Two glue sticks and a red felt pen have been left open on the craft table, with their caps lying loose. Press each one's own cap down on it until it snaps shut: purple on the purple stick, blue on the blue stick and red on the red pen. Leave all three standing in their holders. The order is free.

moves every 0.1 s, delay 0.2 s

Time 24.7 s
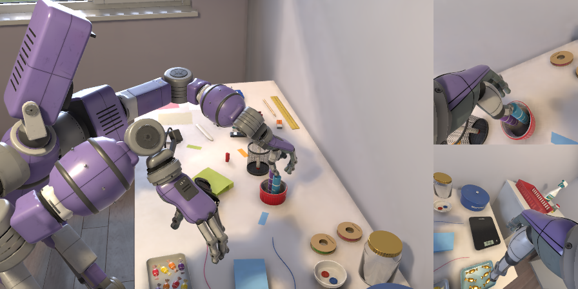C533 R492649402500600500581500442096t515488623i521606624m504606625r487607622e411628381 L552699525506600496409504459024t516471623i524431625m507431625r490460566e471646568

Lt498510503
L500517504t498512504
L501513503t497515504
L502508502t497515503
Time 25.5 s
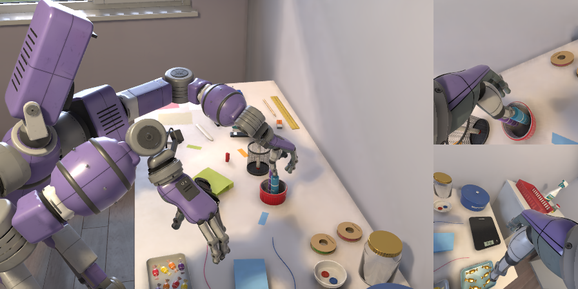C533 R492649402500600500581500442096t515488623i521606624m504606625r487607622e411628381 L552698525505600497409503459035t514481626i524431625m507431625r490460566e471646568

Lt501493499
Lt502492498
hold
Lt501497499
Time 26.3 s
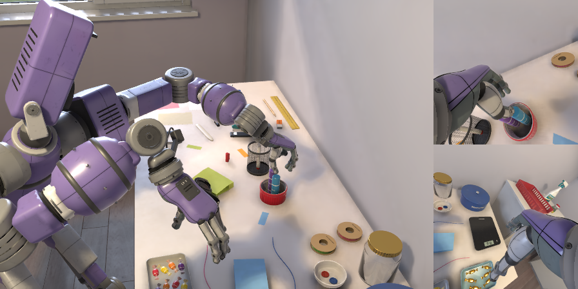C533 R492649402500600500581500442096t515488623i521606624m504606625r487607622e411628381 L552697525506600498409504459030t515476624i524431625m507431625r490460566e471645568

L498490502500494500500t500509500i500490500m500490500
L494486507499490500500
L490484512499487501500
L486485518500484501500
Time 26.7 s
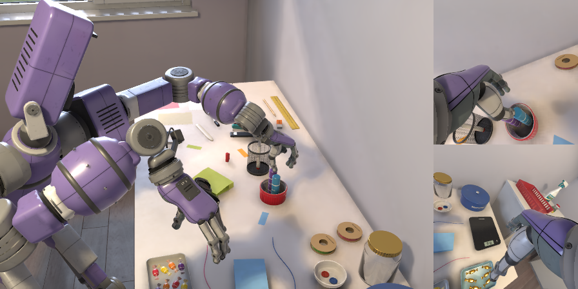C533 R492649402500600500581500442096t515488623i521606624m504606625r487607622e411628381 L552694526506600498412504453042t515481624i524425625m507424625r490460566e471645567

L484489521500482501500
L482492523500482501500
L481495524500482501500
L481498524500483501500
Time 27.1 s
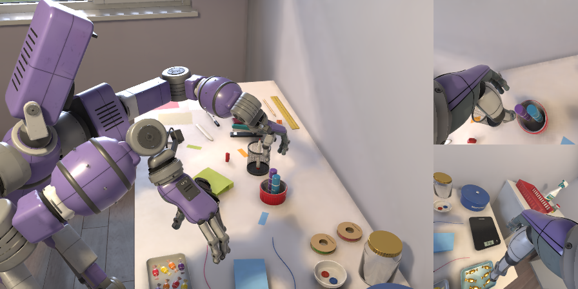C533 R492649402500600500581500442096t515488623i521606624m504606625r487607622e411628381 L545688534506600498426503433048t515485624i524421625m507421625r490460566e469645570

L481500525500482501500
L481501525500482502500
L481502524500482502500e493503507
L481504524500482501500e492502507
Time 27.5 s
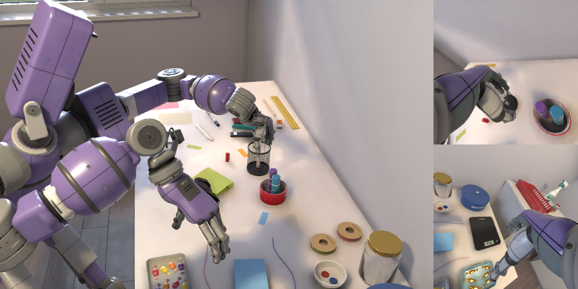C533 R492649402500600500581500442096t515488623i521606624m504606625r487607622e411628381 L537687545505600499447502415049t515485624i524421625m507421625r490460566e465648573

L482506524500482501500e491503507
L482507524500482501500e491504508
L481507524500482501500
L481509523500483501500
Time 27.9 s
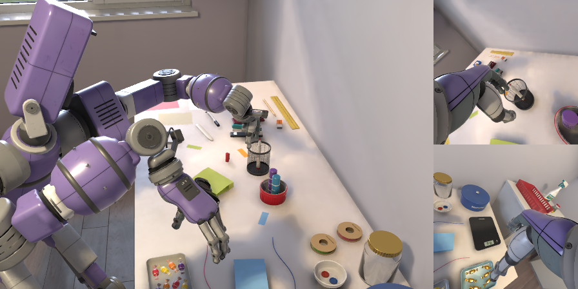C533 R492649402500600500581500442096t515488623i521606624m504606625r487607622e411628381 L529689555504600500471501404049t515485624i524421625m507421625r490460566e461650577

Re500500501 L482510523500482501500e490497507
Re500500501 L483511522500482501500e491491506
L484513521500483501500e491494507
L484515521500483501500e492499506
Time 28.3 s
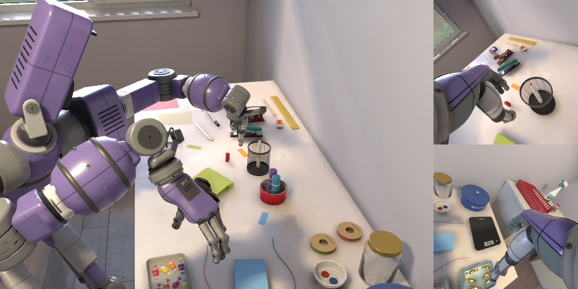C533 R492649402500600500581500442096t515488623i521606624m504606625r487607622e411628381 L521693566503600500498500400049t515485624i524421625m507421625r490460566e456651580

L485518520500482501500e493500504
L486521518500482501500
L488523515500483501500
L491523511500484501500
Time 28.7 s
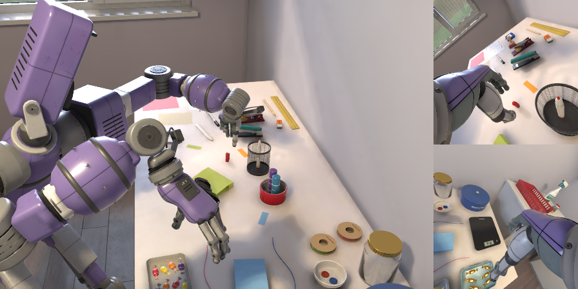C533 R492649402500600500581500442096t515488623i521606624m504606625r487607622e411628381 L514700575502600500525500403049t515485624i524421625m507421625r490460566e452649582

L495520507500487501500
L498515503500491500500
L499510501500494500500
L499505500
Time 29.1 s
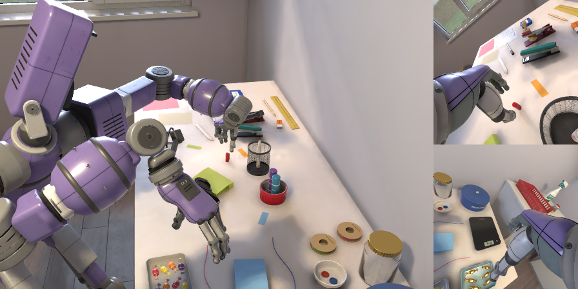C533 R493649402500600500581500442096t515488623i521606624m504606625r487607622e411628381 L510709579500600501545500411049t515485624i524421625m507421625r490460566e453650582

hold
hold
hold
L501507500t500495500i500505500m500505500
L501513500
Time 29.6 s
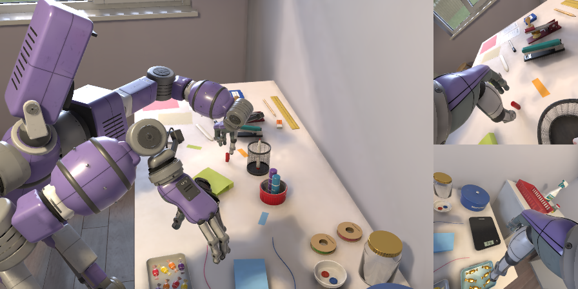C533 R492649402500600500581500442096t515488623i521606624m504606625r487607622e411628381 L510711579500600500548500413049t515485624i524421625m507421625r490460566e453650581

L500517500t500495500i500505500
L500517500t500496500i500505500m500504500
L500513500t500496500i500505500m500504500
L500509500i500505500m500504500
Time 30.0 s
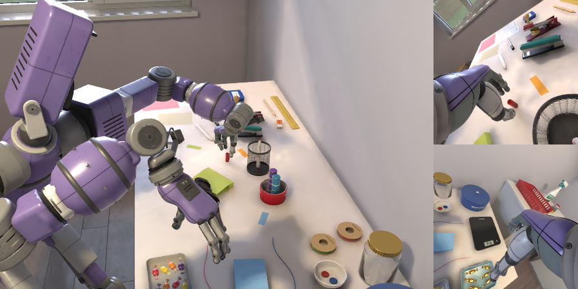C533 R493649402500600500581500442096t515488623i521606624m504606625r487607622e411628381 L510716579500600500548500413040t515480624i524426625m507426625r490460566e454650581

Lt500496500i500505500m500504500
L500501500t500496500i500505500m500504500
Lt500496500i500505500m500504500
Lt500496500i500505500m500504500
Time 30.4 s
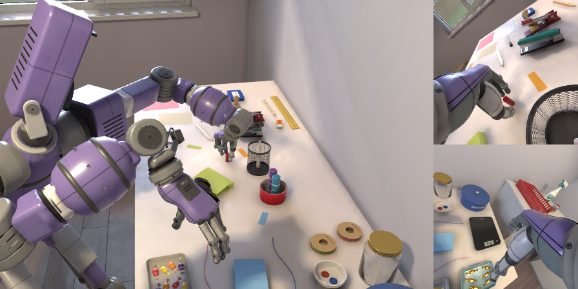C533 R492649402500600500581500442096t515488623i521606624m504606625r487607622e411628381 L510720579500600500548500412030t515477624i524432625m506431625r490460566e455651580

Lt500496500i500505500m500504500
Lt500496500i500505500m500504500
Lt500496500i500506500m500504500
Lt500496500i500506500m500504500
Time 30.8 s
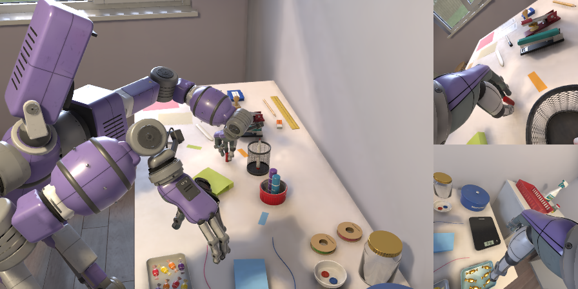C533 R492649402500600500581500442096t515488623i521606624m504606625r487607622e411628381 L510720579500600500548500412020t515472624i524438626m506436625r490460566e455651580

Lt500496500i500506500m500504500
Lt500495500i500506500m500504500
Lt500500499i500503500m500505500
Lt500501500i499501499m500505500
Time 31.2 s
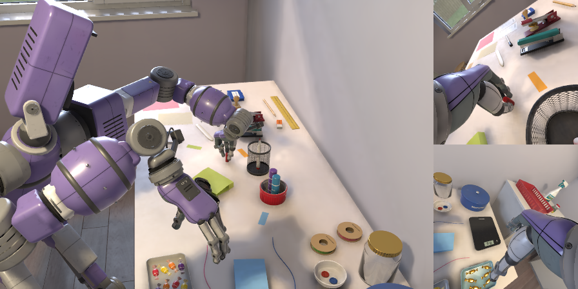C533 R492649402500600500581500442096t515488623i521606624m504606625r487607622e411628381 L510720579500600500548500412010t515468624i524444626m506440625r490460566e455651580

Li499500499m500505500
Lt500499500i500501499m499500500
L500499500t501493498i500505499m500500499r500500499
L501494499500502500500t501489497i499507498m500501498r500500497
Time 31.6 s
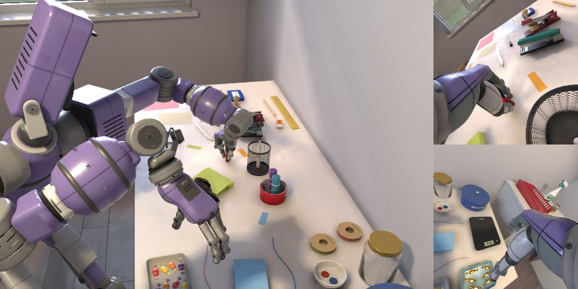C533 R492649402500600500581500442096t515488623i521606624m504606625r487607622e411628381 L510720579500600500548500412008t515469625i524446626m506446625r490460566e455651580

L503488499500506500500t501492498i499505499
L506480497500510500500t501492498m500504499r500500497
L510472495500514500500i498505498r500500497
L514468493500517500500
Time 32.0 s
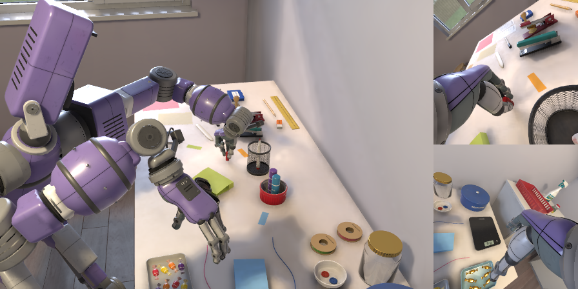C533 R493649402500600500581500442096t515488623i521606624m504606625r487607622e411628381 L511718579500600500545500411005t515466624i524448626m506445625r490460564e454651581

L517468492500518500500t501492498m499504498r500500497
L520468491500519500500t501490497r500499497
L521469491500519500500i499506498
L523469490500519500500m500504498r500499497
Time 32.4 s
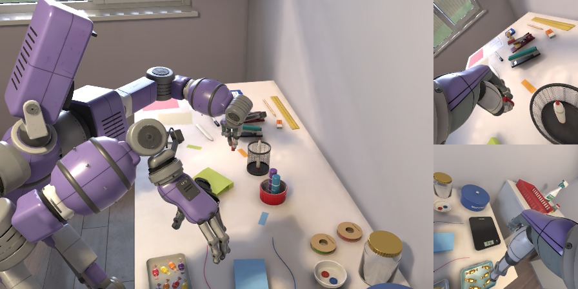C533 R492649402500600500581500442096t515488623i521606624m504606625r487607622e411628381 L517704576500600500522500402005t515467624i524448625m506445625r490460561e453650581

L523471490500518500500t502489497
L525471488500519500500r500499498
L524475488501519500500i498506498
L524481489500517499500
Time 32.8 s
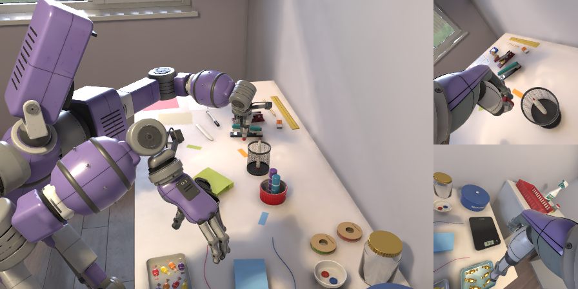C533 R492649402500600500581500442096t515488623i521606624m504606625r487607622e411628381 L526691572500600500493500400004t514466624i524448626m506445625r490458557e457649579

L522489490500513499500
L514499494500509500500
L506506497500505500500
L501506500500502500500
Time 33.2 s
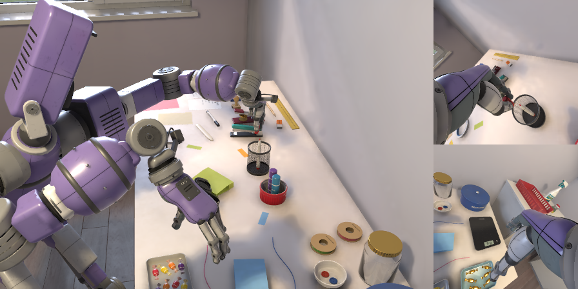C533 R492649402500600500581500442096t515488623i521606624m504606625r487607622e411628381 L536682567500600500469500405004t515466624i524448626m506445625r490458556e462648576

L500503500
hold
L499500500500500499500
hold
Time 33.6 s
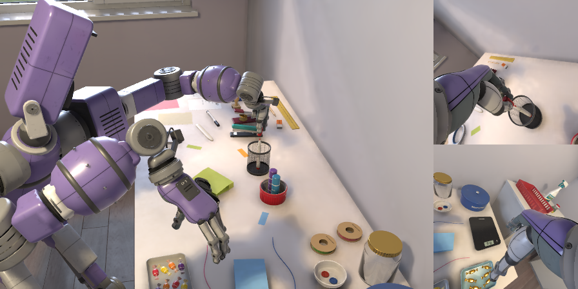C533 R492649402500600500581500442096t515488623i521606624m504606625r487607622e411628381 L538684566500600500465500406004t515466624i524448626m506445625r490458556e462648576

L500500500
hold
L500502499501500498500
L500504499501500496500
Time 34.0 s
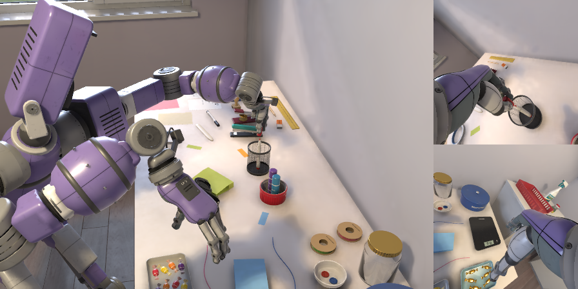C533 R492649402500600500581500442096t515488623i521606624m504606625r487607622e411628381 L538684566501600500465500407004t515466624i524448626m506445625r490458556e461648576

L500506499501500496500
L500506499501500497500
L500505500501500498500t501490497i498507497r500499500
L500505501
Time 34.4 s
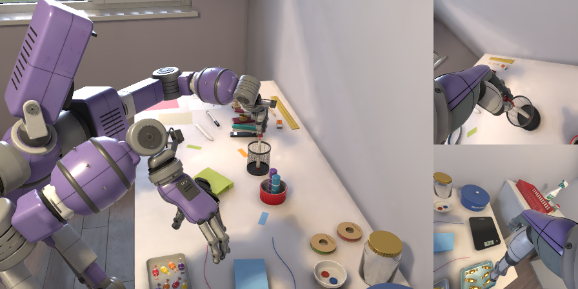C533 R492649402500600500581500442096t515488623i521606624m504606625r487607622e411628381 L538686566505600501465503407004t515466624i524448626m506445625r490458556e460648577

L500506500
L500506500
L500505500
L499505500
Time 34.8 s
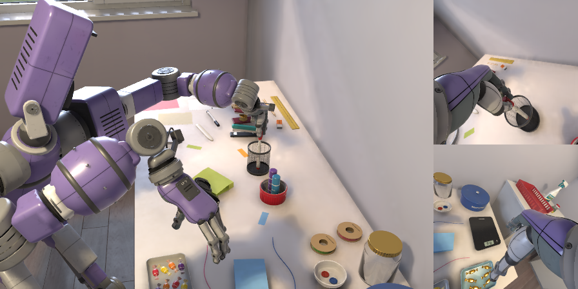C533 R492649402500600500581500442096t515488623i521606624m504606625r487607622e411628381 L538688566507600502465505407004t514466624i524449625m506445625r490457556e460649577

L500505500
L500505500
L500506499
L500506500
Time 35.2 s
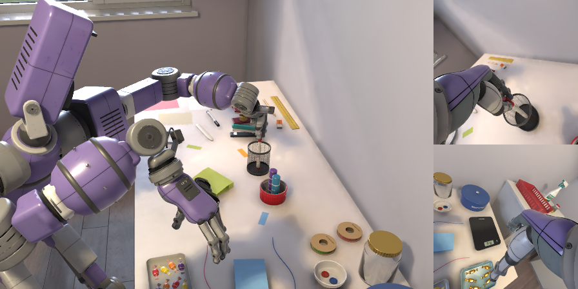C533 R492649402500600500581500442096t515488623i521606624m504606625r487607622e411628381 L538690566507600502465504407004t514466624i524449625m506445625r490457556e459649578

L500505500
L500505500
L500505500
L500505500
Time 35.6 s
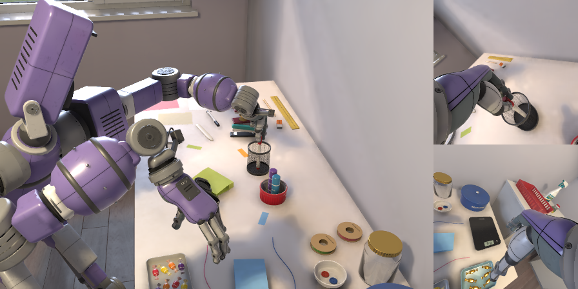C533 R492649402500600500581500442096t515488623i521606624m504606625r487607622e411628381 L538693566507600502465504407004t514466624i524449625m506445625r490457556e459649578

hold
L500501500t503490497
hold
hold
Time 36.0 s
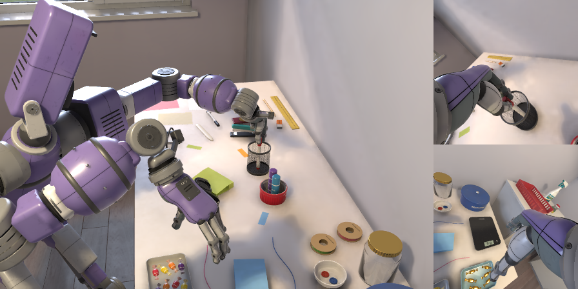C533 R492649402500600500581500442096t515488623i521606624m504606625r487607622e411628381 L538695566507600502465505407004t514466624i524449625m506445625r490457556e459649578

L500501500t501495499i499503499m500502499
L500502500t499500500i500501500m500500501
Lt500501500i500499500m500499500
L500501500t500501500i500498500m500498500
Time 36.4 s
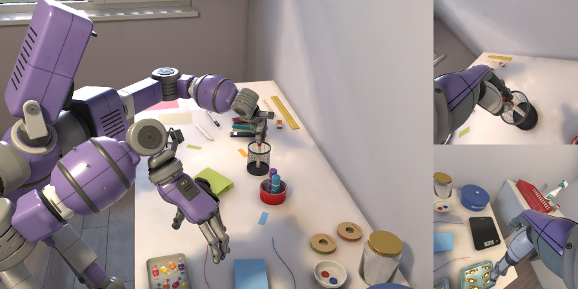C533 R492649402500600500581500442096t515488623i521606624m504606625r487607622e411628381 L538695566507600502465504407004t514466624i524449625m506445625r490457556e459649578

L500497500t500502500i500497500m500497500
L500492500t500502500i500497500m500497500
L500486500t501508500i500487500m500490500r500502504
L500483500t501512500i500484500m500487500r500501505
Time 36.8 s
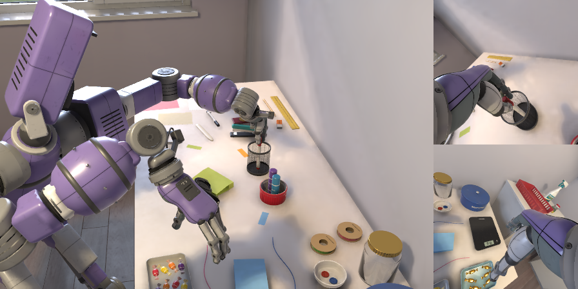C533 R493649402500600500581500442096t515488623i521606624m504606625r487607622e411628381 L538694566506600502465504407009t514468624i525446626m506442625r490457556e459649578

L500485500t501509500i499485500r500501505
L501489500t501503500r500501505
Lr500501504
L500499500r500501504
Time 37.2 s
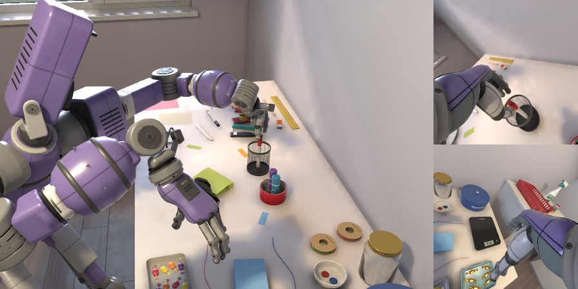C533 R492649402500600500581500442096t515488623i521606624m504606625r487607622e411628381 L538687566507600502465504407034t515479624i524430626m506430625r490458561e460649578

hold
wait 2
Lt515495500i501490501m500495501r500501502
Lt540474492i502467496m500473504r500501516
Lt551454477i502446486m500452499r497475548
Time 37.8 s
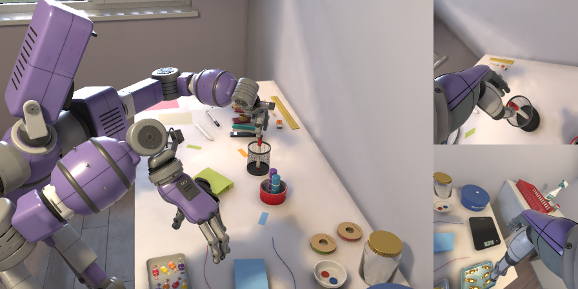C533 R492649402500600500581500442096t515488623i521606624m504606625r487607622e411628381 L538687566507600502465504407034t515478624i524429626m506429625r490459566e460649577

Lt537439461i502442474m498437485r493423547
Lt502438454i501460475m498449479r493402519
Lt489459469r496422489
Lt486479484i500493493m499489491
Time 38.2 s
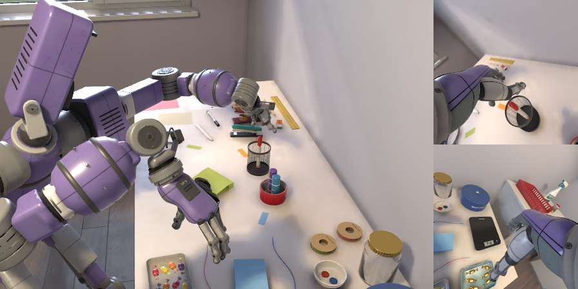C533 R492649402500600500581500442096t515488623i521606624m504606625r487607622e411628381 L538687566507600502465504407043t568437605i526377614m506382626r487438613e460649577

Lt493495497i500497497m500491491r500490492
L500501500501500500500t497499500r499493493
L502505502503500499500m500495495
L505510505506500498500t500500501
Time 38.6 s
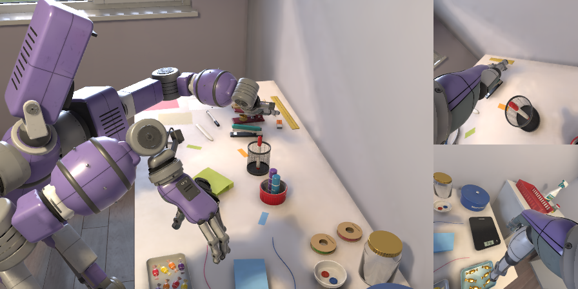C533 R492649402500600500581500442096t515488623i521606624m504606625r487607622e411628381 L538687566507600502465504407027t557396574i527357597m504352607r483360603e460649577

L508517508511500497500
L510524510514499497500
L511527511515499496500t499499500
L510527510516500496500t497499499
